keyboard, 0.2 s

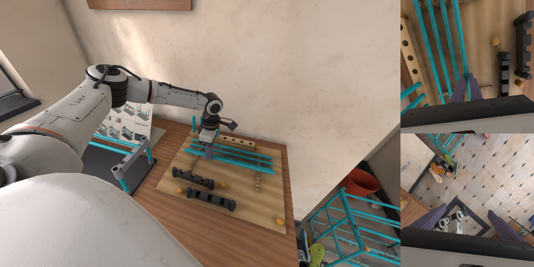R 470 308 -179, 0 100 0, 26 0 -97, 128. L 39 520 469, 0 100 0, -33 0 -94, 13. Base. Head 40 40. Camera 574, 0 64 77, 100 0 0

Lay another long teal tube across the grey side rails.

L> a9 r35 i1 x13
